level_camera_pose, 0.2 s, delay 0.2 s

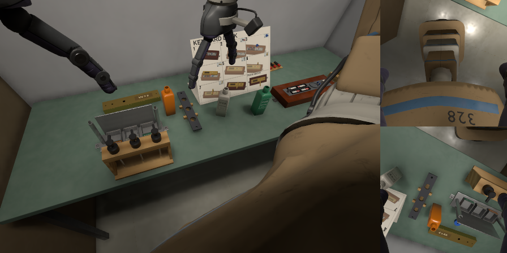R 59 255 382, 0 100 0, -73 0 -68, 126, tips 0 -74 146, 0 74 147. L -163 146 138, 0 100 0, 73 0 68, 126, tips 0 75 146, 0 -74 147. Base. Head -43 51. Camera 630, 0 78 62, 100 0 0
R515564346500600500427500432126t500500500i500500500 L459536284500600500573500568126t500500500i500500500 B500500500 E500500

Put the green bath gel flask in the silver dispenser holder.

L459537285500600500573500568126 B503453476
